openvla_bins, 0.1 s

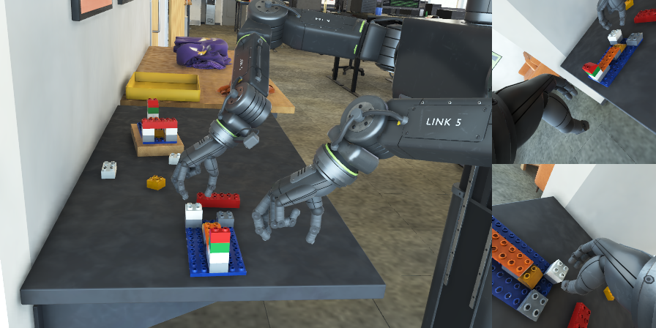R -100 56 960, -7 93 35, -97 1 -22, 33, tips 11 15 104, 20 60 105, 4 60 105, -9 36 47, -19 35 43. L 63 102 712, -6 94 34, 99 11 -12, 51, tips 12 -7 104, 20 -71 105, 5 -72 105, -8 -34 55, -18 -33 50. Base. Camera 465, 7 -94 -35

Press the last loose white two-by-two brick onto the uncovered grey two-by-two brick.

134 115 143 129 114 122 165 128 127 128 128 130 128 128 130 128 128 128 129 128 128 129 119 124 149 128 125 127 164 128 128 128 128 128 128 128 128 128 128 128 128 128 128 128 128 128 128
